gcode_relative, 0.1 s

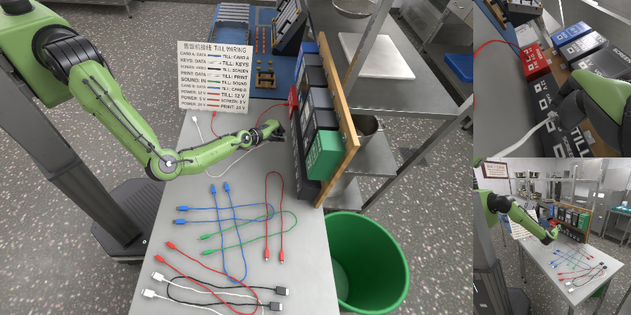R 553 -536 893, 53 -46 -72, 84 18 50, 0, tips -3 38 121, 17 54 124, 7 45 63, -10 43 55. Base. Camera -77 -841 1628, 46 39 -79, 67 -74 2

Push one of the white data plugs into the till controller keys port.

G91 G1 X-7.7 Y2.3 Z1.4 A-2.1 B1.3 C1.0 S0.4
